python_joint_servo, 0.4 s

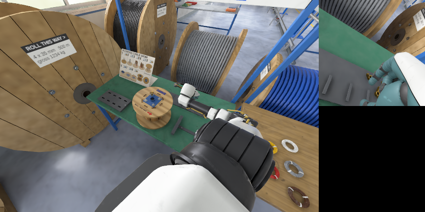R joints -14 53 95 11 -80 95, 322 -612 915, -1 -6 -100, 12 -99 5, 16, tips 15 25 124, 15 69 125, 7 43 74, -10 40 66, -21 39 59. Torso joints 450. Base. Head -41 51. Camera 47 -56 1546, 47 -41 -78, -66 -76 0
arm.servo_j([-0.253, 0.934, 1.663, 0.200, -1.399, 1.655])
arm.gripper.move(0.016)
arm.move_thumb(0.015, 0.025, 0.124)
arm.move_index(0.015, 0.069, 0.125)
arm.move_middle(0.007, 0.043, 0.074)
arm.move_ring(-0.010, 0.040, 0.066)
arm.move_little(-0.021, 0.039, 0.059)
torso.move(0.450)
base.move(0.000, 0.000, 0.000)
head.move(-0.714, 0.891)

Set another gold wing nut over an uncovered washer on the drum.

arm.servo_j([-0.163, 0.873, 1.326, 0.240, -1.388, 1.846])
arm.move_middle(0.006, 0.044, 0.074)
arm.move_little(-0.021, 0.039, 0.060)
